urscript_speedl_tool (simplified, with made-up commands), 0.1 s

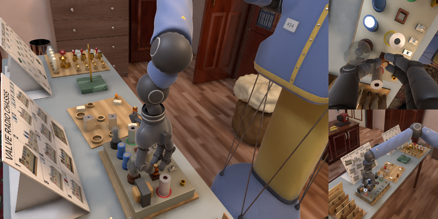R 13 551 531, 6 100 4, 69 -7 72, 5, tips 0 -14 175, 15 12 177, -15 16 178. Base. Camera 651, 4 55 83, 100 -8 0

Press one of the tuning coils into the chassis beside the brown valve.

speedl(in_tool([0.000, 0.004, -0.003, 0.00, 0.00, 0.00]), a=5)
rq_move(255)
set_thumb([0.000, -0.081, 0.031])
set_index([0.000, 0.071, 0.021])
set_middle([0.000, 0.070, 0.020])
set_base([0.000, 0.000, 0.00])
